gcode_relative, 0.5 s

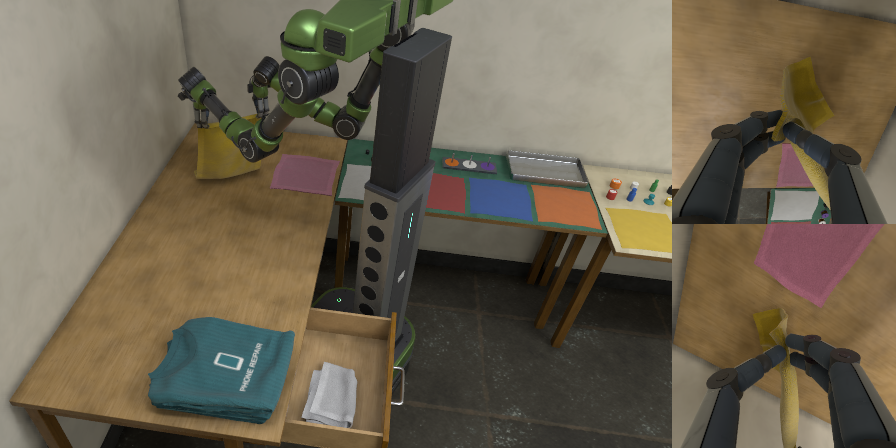R 584 -140 1064, 9 -5 -99, -89 45 -10, 0, tips 0 -6 142, 12 10 146, -12 12 146. L 685 57 1065, 9 -5 -99, 47 -88 9, 0, tips 0 6 142, 12 -7 145, -12 -5 144. Base. Camera -681 1267 2113, 40 -64 -65, -82 -56 5

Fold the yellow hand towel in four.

T1 G91 G1 X-2.4 Y-11.3 Z-0.4 A-0.4 B0.0 C-1.1 S0.0
T2 G91 G1 X0.2 Y-13.0 Z0.0 A0.1 B-0.4 C-0.9 S0.0
M100 (base) 0.0 0.0 1.3
